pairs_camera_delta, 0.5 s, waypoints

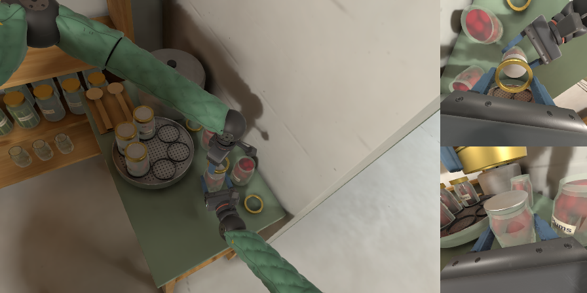R -23 113 1039, -30 -73 61, 95 -15 28, 76. L -5 52 948, -16 53 83, -56 65 -52, 72. Base. Camera 1811, 16 -53 -83

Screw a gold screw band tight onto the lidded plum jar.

R: position x=+0 y=+0 z=+1 rotation rx=-0.1 ry=-0.1 rz=+0.0 grip=-10 | L: position x=-3 y=+5 z=+7 rotation rx=-0.1 ry=-0.1 rz=+0.1 grip=-10 | base forward=+0 left=+0 turn_left=+0.0
